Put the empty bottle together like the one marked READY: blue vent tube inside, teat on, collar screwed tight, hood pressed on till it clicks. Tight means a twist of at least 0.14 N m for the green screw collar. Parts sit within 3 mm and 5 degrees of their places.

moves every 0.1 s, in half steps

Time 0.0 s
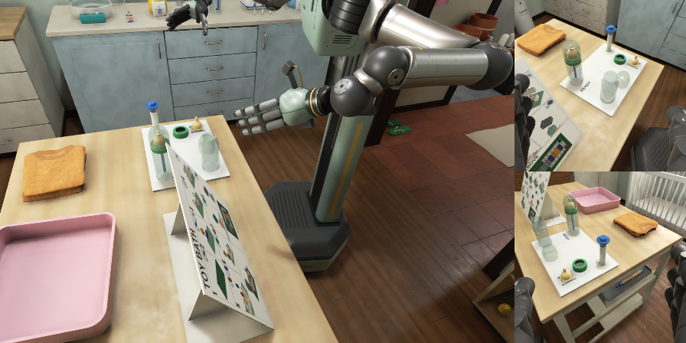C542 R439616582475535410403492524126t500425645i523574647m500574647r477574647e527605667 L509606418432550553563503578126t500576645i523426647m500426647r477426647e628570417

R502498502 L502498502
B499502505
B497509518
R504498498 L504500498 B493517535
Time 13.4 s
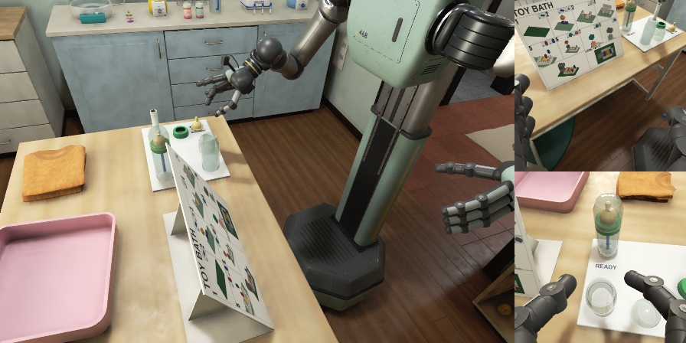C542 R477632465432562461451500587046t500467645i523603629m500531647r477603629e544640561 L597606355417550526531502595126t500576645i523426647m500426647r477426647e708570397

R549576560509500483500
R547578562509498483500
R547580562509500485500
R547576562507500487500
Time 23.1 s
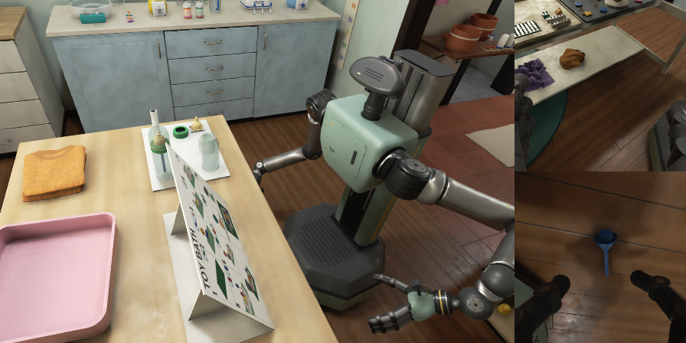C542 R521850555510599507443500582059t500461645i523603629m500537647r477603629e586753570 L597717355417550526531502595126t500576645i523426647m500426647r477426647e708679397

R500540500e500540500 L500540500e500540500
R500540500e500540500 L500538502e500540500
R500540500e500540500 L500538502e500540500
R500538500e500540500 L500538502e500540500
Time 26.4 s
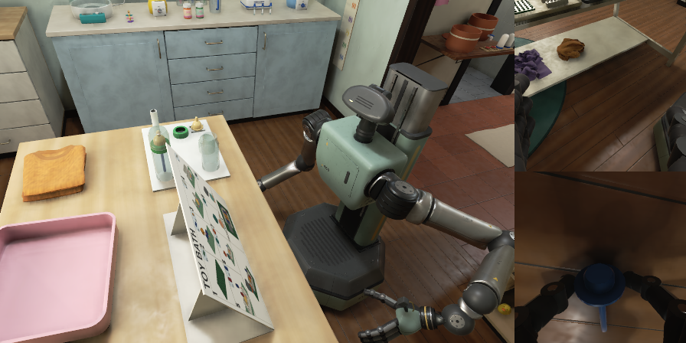C542 R523887560510599507444500583042t500469645i523596635m500529646r477596635e581775574 L597738355417550526531503595126t500576645i523426647m500426647r477426647e708702397

R500466498i500496503m500492498r500496503
R500454498498500504500e527494510
R500448498495500508500
R502436496487498517500
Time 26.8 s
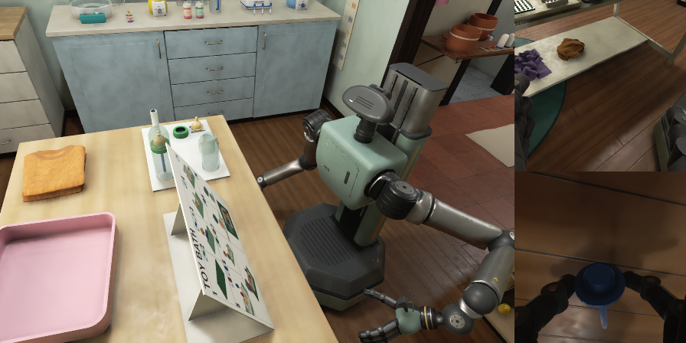C542 R523877560507600505444499583041t500469645i523591638m500528646r477591638e588774575 L597738355417550526531503595126t500576645i523426647m500426647r477426647e708702397

R505426492480498526500
R507418489473498534500t500505499m500495499
R505416488469498541500t500505500m500496500
R503428490473498536500t500500501i500511491m500503502r500511491
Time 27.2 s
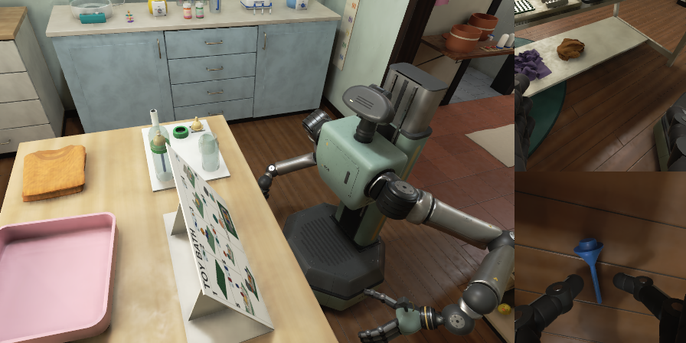C542 R523860558483598488442500582026t500475644i523591638m500519644r477591638e607767580 L597738355417550526531503595126t500576645i523426647m500426647r477426647e708702397

R502462494484500521500t500499501
R500490498494500506500
R498502500
hold
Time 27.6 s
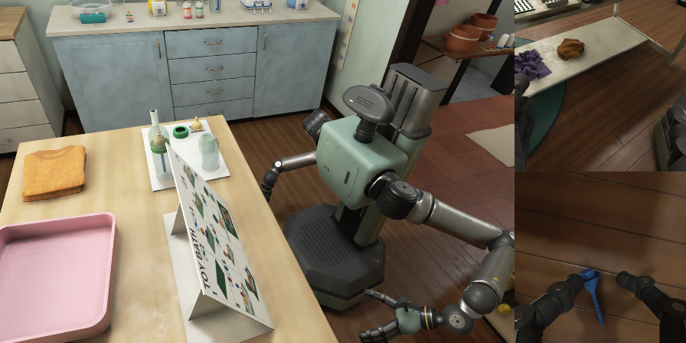C542 R523855557474595482442500581031t500475645i523602630m500523646r477602630e613764580 L597738355417550526531503595126t500576645i523426647m500426647r477426647e708702397

Ri500501499r500501499
R500500500
R506512502504498494500
R516532505513492485500
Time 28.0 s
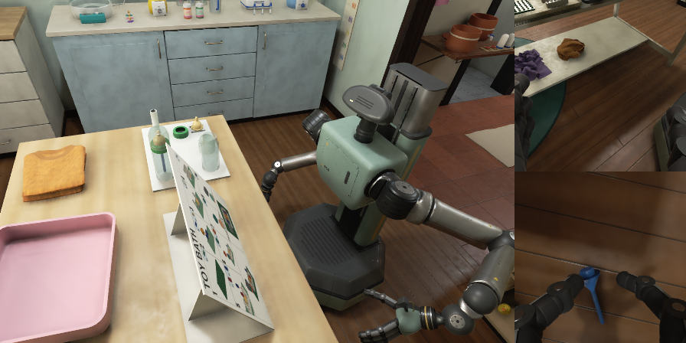C542 R524857557477596483441500581031t500475645i523603629m500523646r477603629e612764580 L597738355417550526531503595126t500576645i523426647m500426647r477426647e708702397

R529552506520486474500
R535562509526484470500
R537568509528484468500
R537568509528484470500
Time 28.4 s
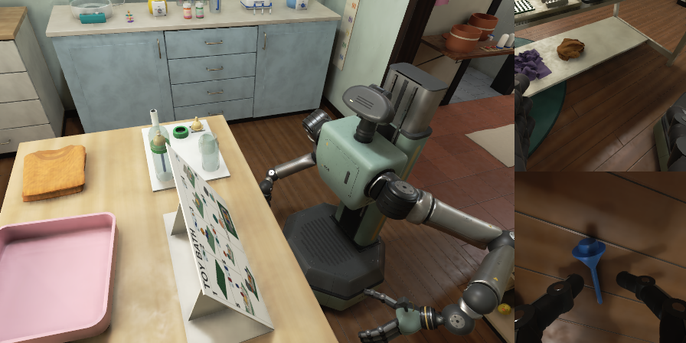C542 R532871559500600500432500573031t500475645i523603629m500523646r477603629e602768580 L597738355417550526531503595126t500576645i523426647m500426647r477426647e708702397

R529560508524488476500
R519544507515492487500
R510530505507496493500
R506526504504498496500
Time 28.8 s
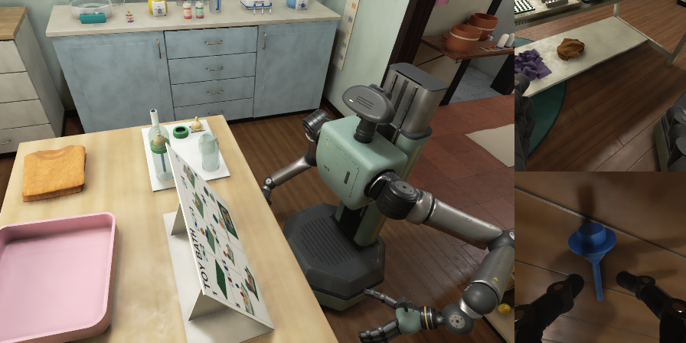C542 R536880560510599510428500569031t500475645i523603629m500523646r477603629e594771579 L597738355417550526531503595126t500576645i523426647m500426647r477426647e708702397

R506524502502498498500
R504524502
R502526504
R500524504
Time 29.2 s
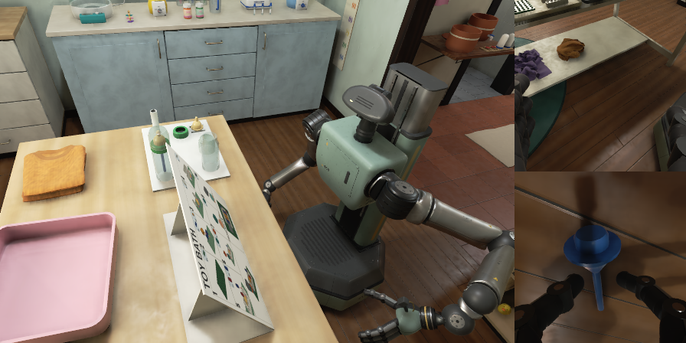C542 R537886561511599511427500569031t500475645i523603629m500523646r477603629e592771579 L597738355417550526531503595126t500576645i523426647m500426647r477426647e708702397

R502518504t500503500m500497500
Rt500504500m500495500
Rt500504500
Rt500504500m500495500
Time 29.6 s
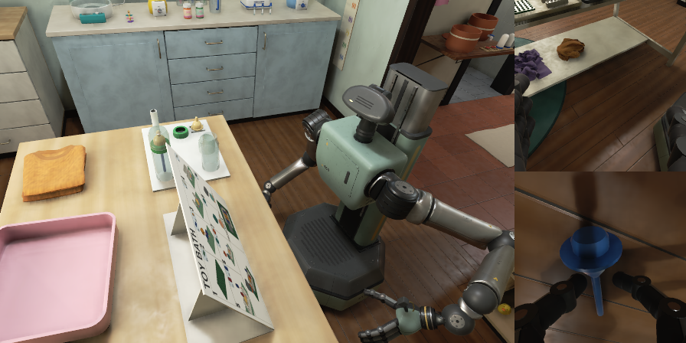C542 R537887561511599511427500569024t500478645i523603629m500520647r477603629e591771579 L597738355417550526531503595126t500576645i523426647m500426647r477426647e708702397

Rt500504500m500495500
Rt500504500m500495500
Rt500504500m500495500
Rt500504500m500495500
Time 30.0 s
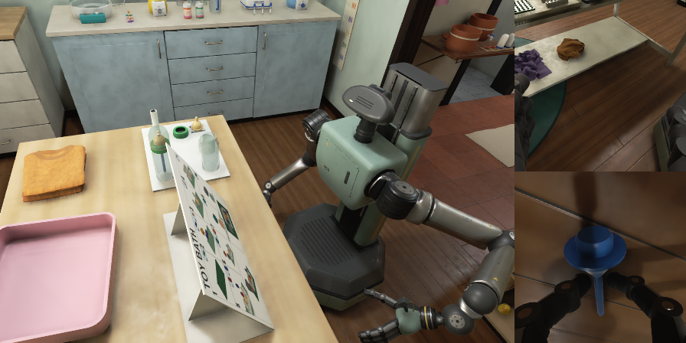C542 R537887561510599511427500569013t500483645i523603629m500513647r477603629e591771579 L597738355417550526531503595126t500576645i523426647m500426647r477426647e708702397

Rt500504500m500495500
Rt500504500m500495500
Rt500504500m500495500
Rt500499500m500499500
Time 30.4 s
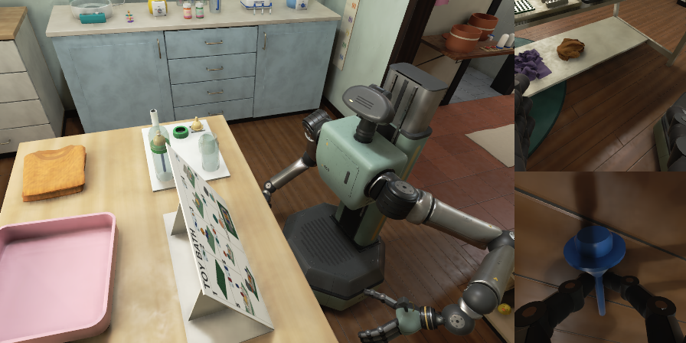C542 R537887561510599511427500569006t500486645i523603629m500509647r477603629e591771579 L597738355417550526531503595126t500576645i523426647m500426647r477426647e708702397

Rt500502499i500498501m500495497r500498501
Rt500506497i500495505m500490495r500495505
Ri500494505m500491496r500494505
Ri500494505r500494505
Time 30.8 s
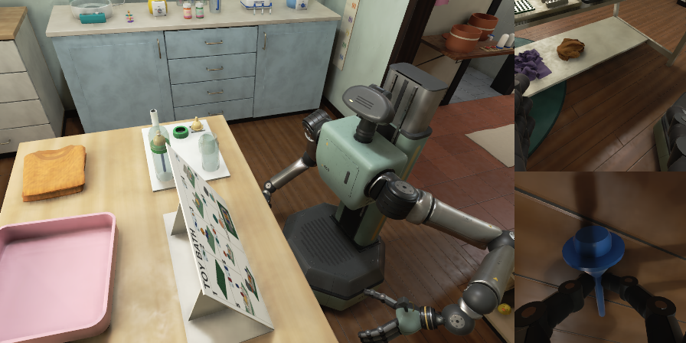C542 R537887561510599511427500569004t500486644i523598633m500508646r477598633e591771579 L597738355417550526531503595126t500576645i523426647m500426647r477426647e708702397

Ri500494505r500494505
Ri500493505r500493505
Ri500493505r500493505
R500492500i500494504r500494504
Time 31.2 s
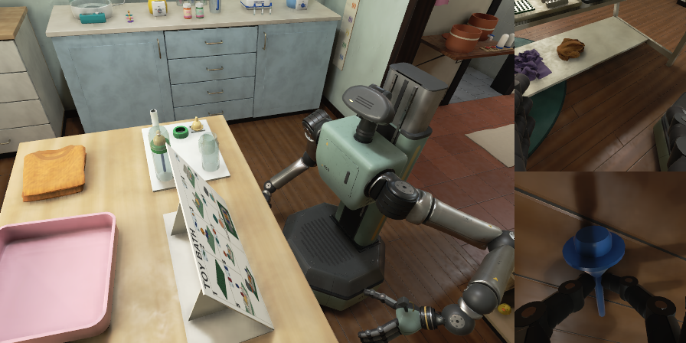C542 R537887561511599511427500569004t500486644i523590639m500508646r477590639e591771579 L597738355417550526531503595126t500576645i523426647m500426647r477426647e708702397

R500478500i500494504r500494504e507494507
R500464498
R500458500498500502500
R500454498493500507500
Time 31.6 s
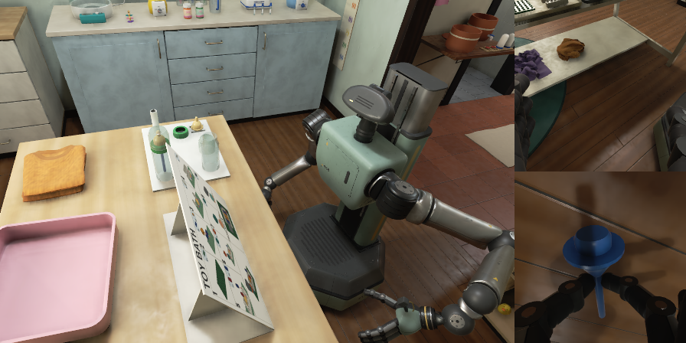C542 R537879561509599510427500569004t500486644i523585642m500508646r477585642e594770581 L597738355417550526531503595126t500576645i523426647m500426647r477426647e708702397

R498448496489500511500
R496440494481500516500
R493434493474500522500
R493430493468500527500
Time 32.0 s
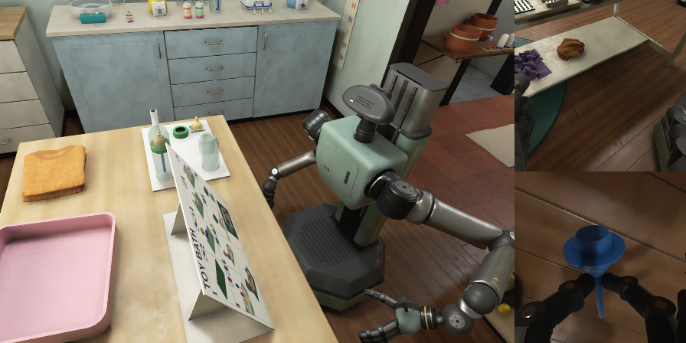C542 R535865559495600494428500569004t500486644i523585642m500508646r477585642e605765584 L597738355417550526531503595126t500576645i523426647m500426647r477426647e708702397

R493426493466500529500e566454525
R491428493466500531500e562452521
R489428493465500533500
R489430493463500533500
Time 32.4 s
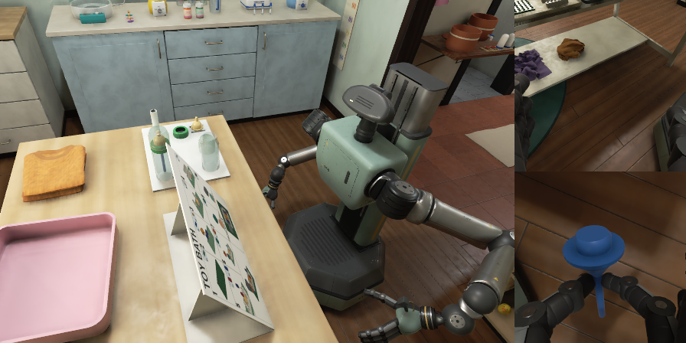C542 R533849558472591470427500569004t500486644i523585642m500508646r477585642e619755588 L597738355417550526531503595126t500576645i523426647m500426647r477426647e708702397

R489432493463500533500
R489436493463502535500
R489440491463502535500
R489444491463500535500
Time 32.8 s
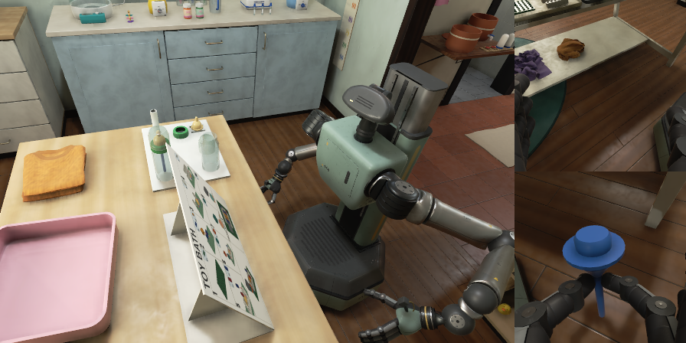C542 R530835555451570449428500569004t500486644i523585642m500508646r477585642e628749586 L597738355417550526531503595126t500576645i523426647m500426647r477426647e708702397

R487444491463500535500
R489452493466500531500
R492462495472500524500
R494476498481500516500
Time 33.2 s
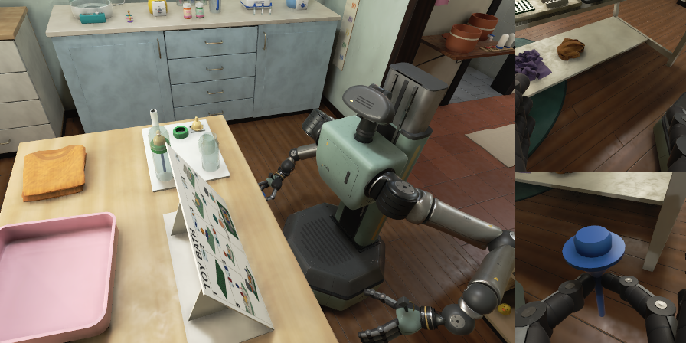C542 R528825554439546436428500569004t500486644i523585642m500508646r477585642e630748584 L597738355417550526531503595126t500576645i523426647m500426647r477426647e708702397

R496490498
hold
hold
R500502500
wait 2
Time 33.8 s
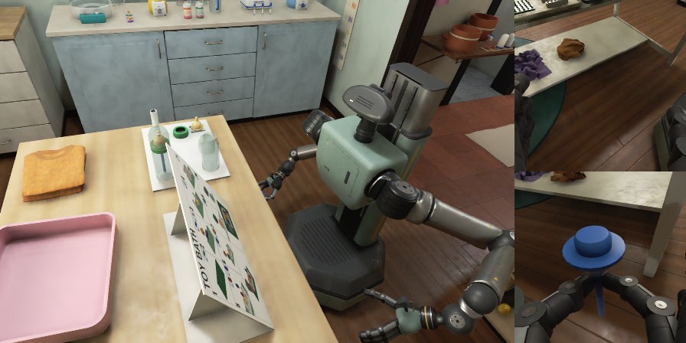C542 R527824554438544435427500569004t500486644i523585642m500508646r477585642e630749584 L597738355417550526531503595126t500576645i523426647m500426647r477426647e708702397

R500496500 L500496500
R500490500e502490500 L500490500e500492500
R500484500e500482500 L498482500e500484500
R500480500e498476500 L498476502e500476500
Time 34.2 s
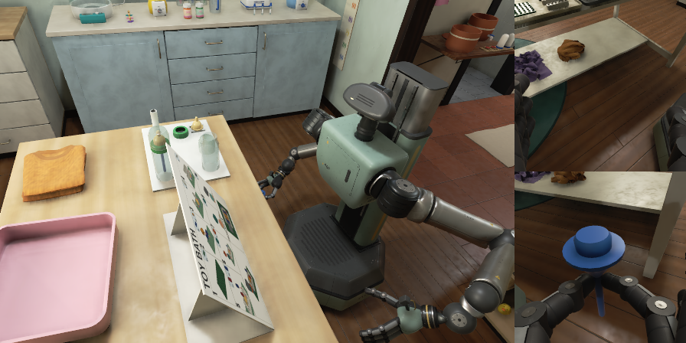C542 R528821553438544435427500569004t500486644i523585642m500508646r477585642e630747584 L597735355417550526531503595126t500576645i523426647m500426647r477426647e708700397

R498474500e500472500 L498472502e500470500
R498466500e500466500 L500466500e500464500
R500460502e502460500 L500458500e500460500
R500454502e504456500 L498452500e500458500
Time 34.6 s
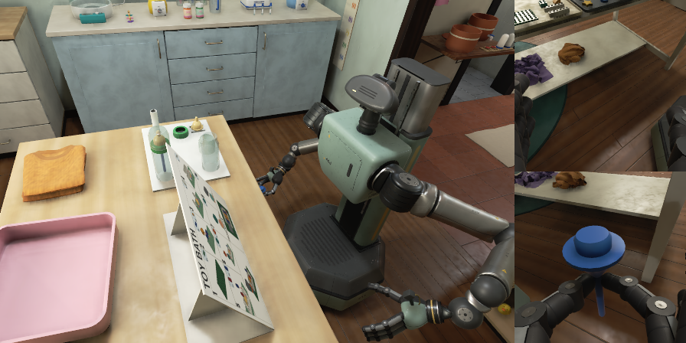C542 R528813554438544435427500569004t500486644i523585642m500508646r477585642e630739584 L597727355417550526531503595126t500576645i523426647m500426647r477426647e708693397

R500452500e504456500 L498452502e500460500
R500452500e504456500 L498452502e500460500
R500458500e502458500 L500456500e500460500
R500462500e500460500 L500460500e500460500
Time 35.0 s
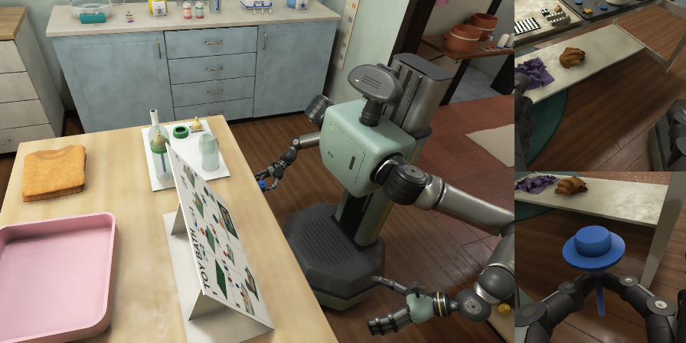C542 R528803553438544435427500569004t500486644i523585642m500508646r477585642e631730584 L597717355417550526531503595126t500576645i523426647m500426647r477426647e708684397

R498462500e500460500 L498460500e500458500
R498462500e500460500 L498460500e500460500
R500458500e500458500 L498458502e500460500
R500458502e502458500 L500456502e500458500
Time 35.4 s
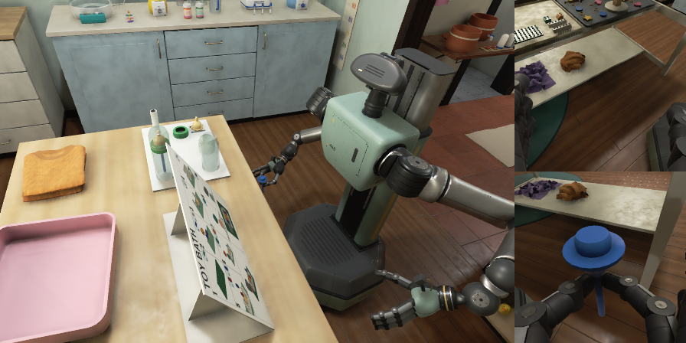C542 R527794553438544435427500569004t500486644i523585642m500508646r477585642e630721585 L597708355417550526531503595126t500576645i523426647m500426647r477426647e708675397

R500460502e500460500 L500458500e500460500
R500462500e500460500 L498462500e500462500
R500464500e500460500 L498464500e500460500
R498462500e500460500 L498460500e500460500
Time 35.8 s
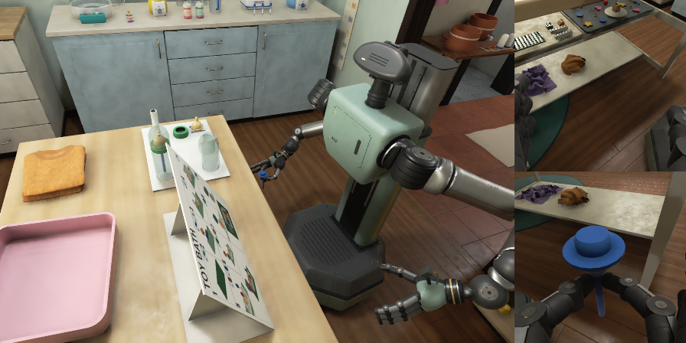C542 R528786554438544435427500569004t500486644i523585642m500508646r477585642e631712585 L597700355417550526531503595126t500576645i523426647m500426647r477426647e708666397

R498458500e500460498 L498456502e500460500
R498458500e500458498 L498456502e500458500
R500458500e500458500 L500458500e500458500
R500458500e502456500 L500456500e500458500
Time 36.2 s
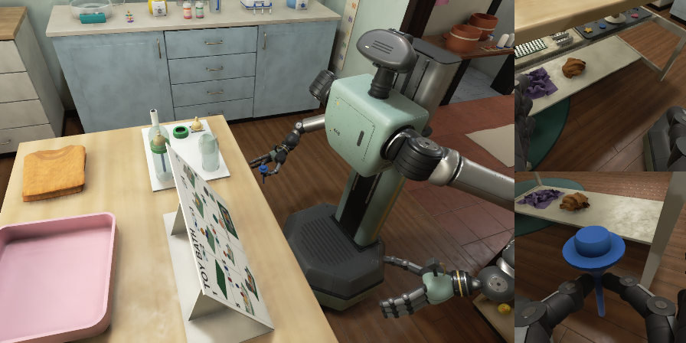C542 R527778553438544435427500569004t500486644i523585642m500508646r477585642e630703584 L597692355417550526531503595126t500576645i523426647m500426647r477426647e708657397

R500460502e500458500 L498458500e500458500
R500458502e500458500 L498456500e500458500
R498458500t500506498m500493498e500458500 L498458500e500458500
R498460500e500458500 L500458502e500458500
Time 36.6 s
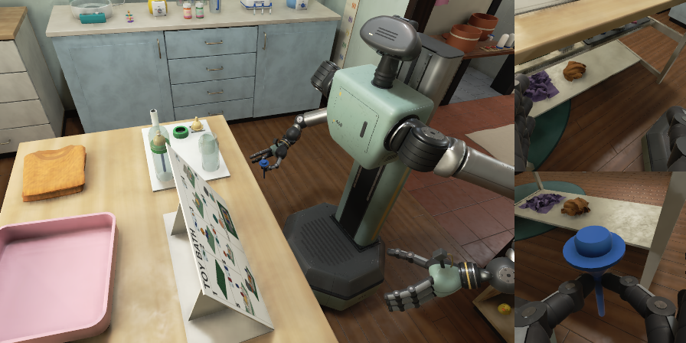C542 R528768554438544435427500569004t500486644i523585642m500508646r477585642e631694584 L597682355417550526531503595126t500576645i523426647m500426647r477426647e708648396

R498458500e500458500 L500458502e500458500
R500458500e500456500 L498456500e500456500
R500458500t500506498m500491496e502456500 L498456500e500456500
R500460500e500460500 L498460502e500460500
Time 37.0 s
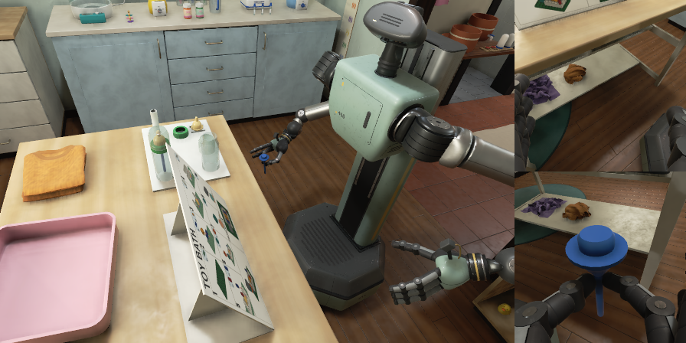C542 R528760553438544435427500569004t500487644i523585642m500509647r477585642e630685584 L597673355417550526531503595126t500576645i523426647m500426647r477426647e708639397

R498458500e502458500 L498458502e500460500
R498462502e500460500 L498460500e500460500
R500460502e500460500 L498458500e500460500
R500460500e502460500 L498458502e500460500
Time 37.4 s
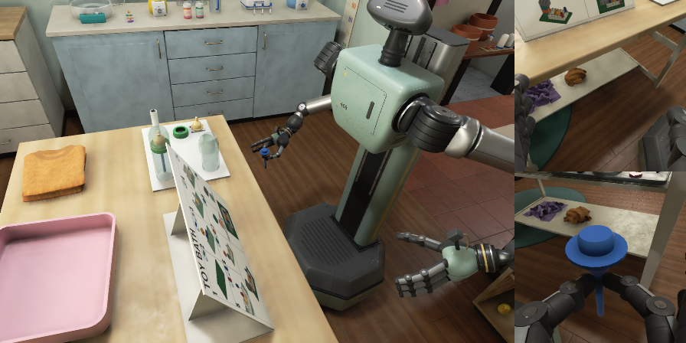C542 R528749554438544435427500569004t500487644i523585642m500509647r477585642e630676584 L597663355417550526531503595126t500576645i523426647m500426647r477426647e708630397

R500462500e500462500 L500462502e500462500
R498460500e500460500 L500460500e500462500
R498460500e500460500 L498460500e500460500
R500462500e500460500 L498460500e500460500
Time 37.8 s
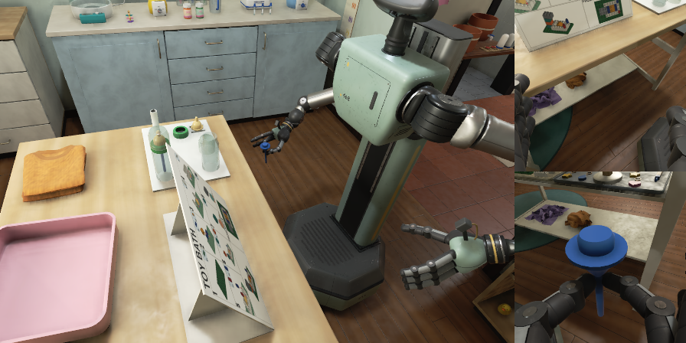C542 R527742553438544435427500569004t500487644i523585642m500509647r477585642e631668585 L597656355417550526531503595126t500576645i523426647m500426647r477426647e708622397

R500462502e500460500 L498460502e500460500
R498460502e500460500 L498458502e500460500
R498462500e500460500 L498460502e500460500
R498460500e500460500 L498458500e500460500
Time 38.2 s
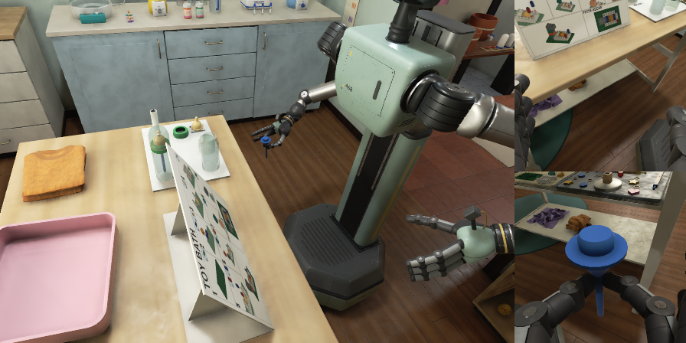C542 R527733554438544435427500569004t500487644i523585642m500509647r477585642e630659585 L597647355417550526531503595126t500576645i523426647m500426647r477426647e708613397

R500462500e500462498 L498460500e500462500
R500466500e498462498 L498464500e500460500
R498474500e494466500 L498474500e500462500
R498478500e496474500 L498480500e500472500
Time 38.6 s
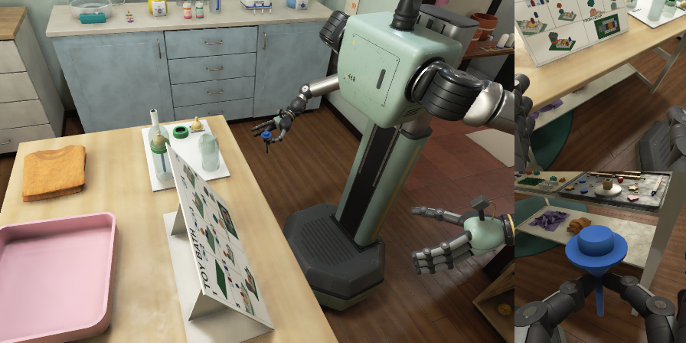C542 R528726553438544435427500569004t500487644i523585642m500509647r477585642e630651584 L597639355417550526531503595126t500576645i523426647m500426647r477426647e708604396

R498486500e500484500 L498486502e500486502
L500490502
hold
hold
hold
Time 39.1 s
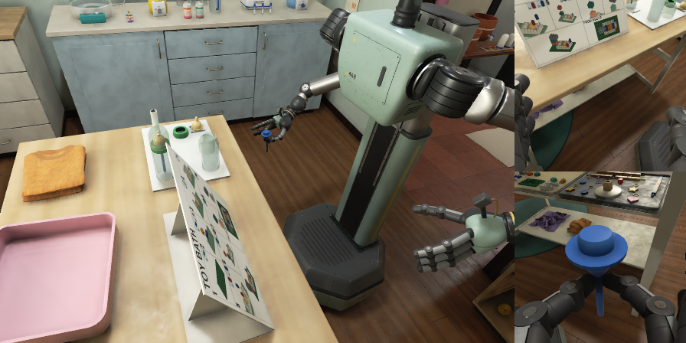C542 R527724553438544435427500569004t500487644i523585642m500509647r477585642e630649585 L597638355417550526531503595126t500576645i523426647m500426647r477426647e708602397

R500498502 L498496500
R500488502e502488500 L498488500e500488500
R498474500e500474498 L498474502e500472500
R498460500e500460498 L498458502e500460500
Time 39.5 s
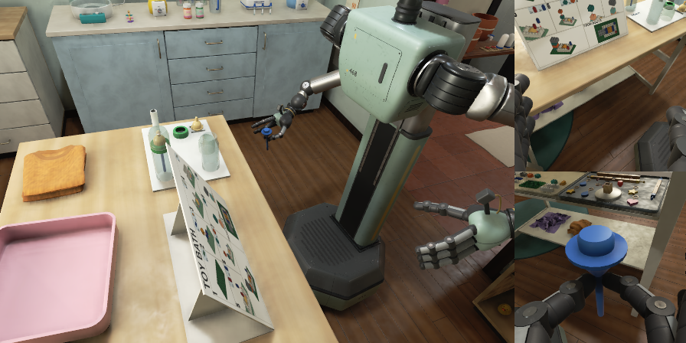C542 R527720553438544435427500569004t500487644i523585642m500509647r477585642e630646584 L597634355417550526531503595126t500576645i523426647m500426647r477426647e708600397

R498450500e504452500 L498448500e500456500
R500448500e506452502 L498446500e500456500
R500452500e504456500 L498452502e500458500
R500460502e500460500 L498460502e500460500
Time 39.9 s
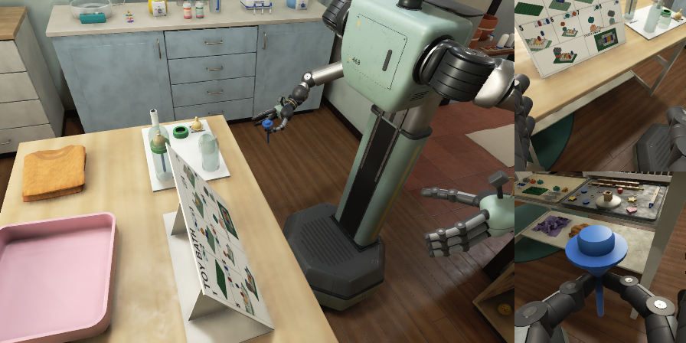C542 R528710553438544435427500569004t500487644i523585642m500509647r477585642e631636584 L597623355417550526531503595126t500576645i523426647m500426647r477426647e708590397

R498462502e500460500 L498460500e500460500
R498464500e498462500 L498462500e500460500
R498472500e494466498 L498472502e500462500
Rt500505498m500490495e496480500
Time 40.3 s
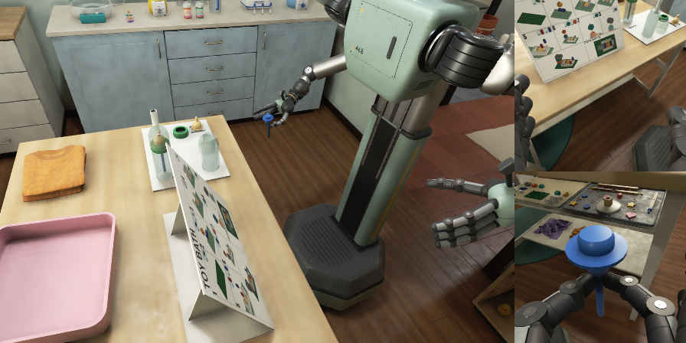C542 R528703554438544435427500569004t500487644i523585642m500509647r477585642e630628584 L597617355417550526531503595126t500576645i523426647m500426647r477426647e708582397

hold
L498498500
hold
hold
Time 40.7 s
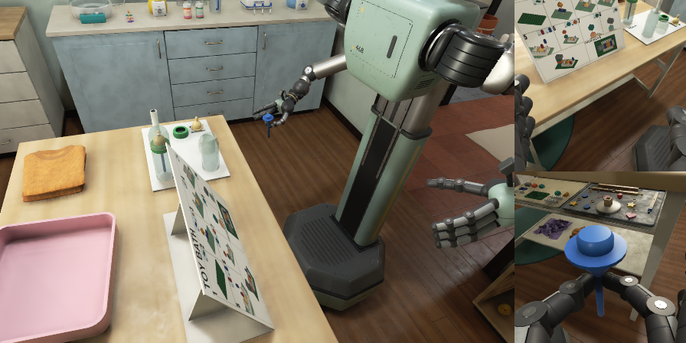C542 R528703553438544435427500569004t500487644i523585642m500508646r477585642e630628585 L597617355417550526531503595126t500576645i523426647m500426647r477426647e708581397

R488484481498498502500
R477466458494496504500
R467452436493496507500
R460444427491494507500
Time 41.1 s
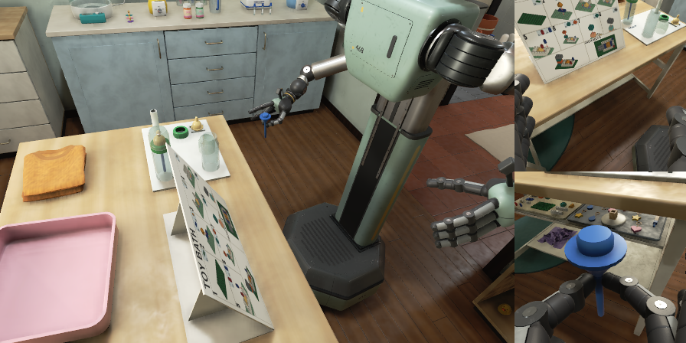C542 R522695543438539431426500567004t500487644i523585642m500508646r477585642e630629583 L597617355417550526531503595126t500576645i523426647m500426647r477426647e708581397

R458440423491494509500
R460438425491494509500
R462436427489494509500
R460434429487494511500
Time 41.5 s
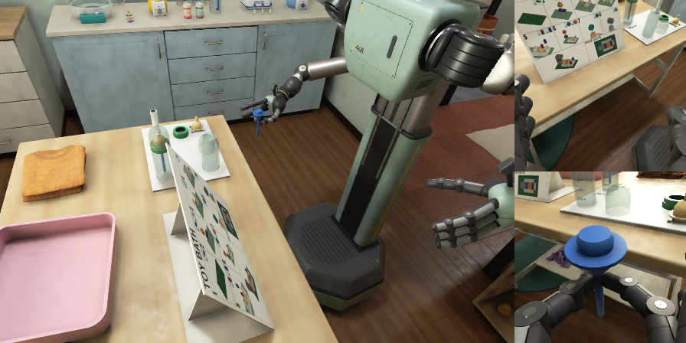C542 R513681526439529426423500563004t500487644i523585642m500508646r477585642e627634579 L597617355417550526531503595126t500576645i523426647m500426647r477426647e708581397

R462434431487494511500
R462430431487494511500
R463428433485496511500
R465426435483496513500
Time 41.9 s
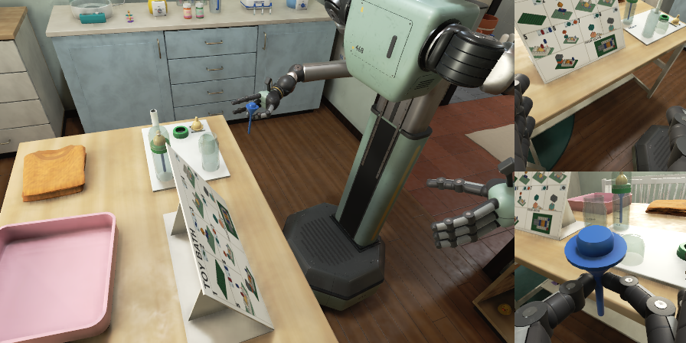C542 R505666511440516421420500561004t500487644i523585642m500508646r477585642e621641574 L597617355417550526531503595126t500576645i523426647m500426647r477426647e708581397

R467426438483496513500
R465424437483496513500
R463428437487496511500
R461430433491496509500
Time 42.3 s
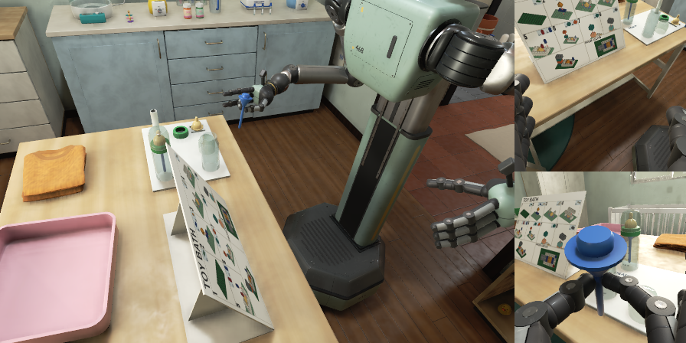C542 R498650496442502419419499558004t500487644i523585642m500508646r477585642e614648568 L597617355417550526531503595126t500576645i523426647m500426647r477426647e708581397

R456436431496496502500
R452444428502496498500
R446452424509496493500
R441458420517494491500
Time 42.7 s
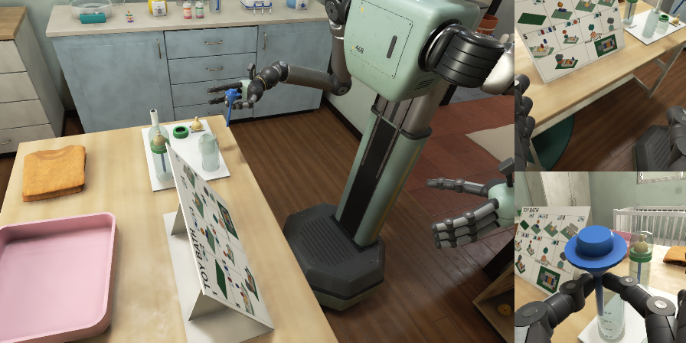C542 R487638480445506417417499555004t500487644i523585642m500508646r477585642e597656562 L597617355417550526531503595126t500576645i523426647m500426647r477426647e708581397

R439466419523494484500e353522472
R442476422529494482500e341508471
R451482438527496484500
R462488457521498486500
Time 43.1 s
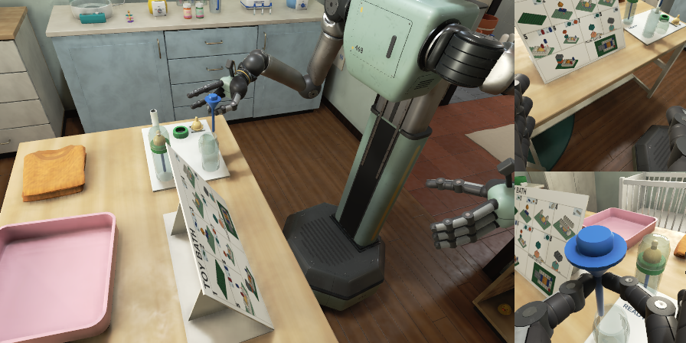C542 R475634463450527418414500552004t500487644i523585642m500508646r477585642e564658556 L596617355417550526531502595126t500576645i523426647m500426647r477426647e708581397

R480494481511500493500
hold
R502498504
hold
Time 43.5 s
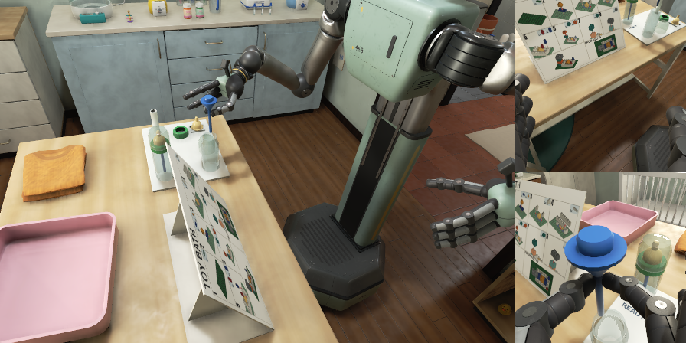C542 R474634462451531419414500552004t500487644i523585642m500508646r477585642e557656555 L597617355417550526531503595126t500576645i523426647m500426647r477426647e708581397

hold
hold
hold
R502496504
